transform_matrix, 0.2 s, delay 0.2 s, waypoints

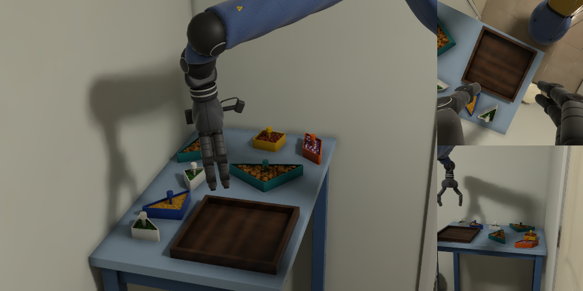R 837 -193 228, -11 -3 -99, -42 91 1, 112, tips 0 -71 177, 15 63 178, -15 63 178. Base. Camera 313 1020 931, 35 -83 -44, -93 -37 -4
matrix: -0.902 -0.418 -0.106 0.837 -0.417 0.908 -0.033 -0.193 0.110 0.015 -0.994 0.228; gripper: 0.112; thumb: 0.000 -0.071 0.177; index: 0.015 0.063 0.178; middle: -0.015 0.063 0.178
base: 0.000 0.000 0.000

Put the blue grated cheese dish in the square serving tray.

matrix: -0.623 -0.768 -0.147 0.895 -0.752 0.640 -0.158 -0.226 0.215 0.012 -0.976 0.206; gripper: 0.070; thumb: 0.000 -0.052 0.177; index: 0.015 0.037 0.178; middle: -0.015 0.037 0.178
base: 0.000 0.001 0.000
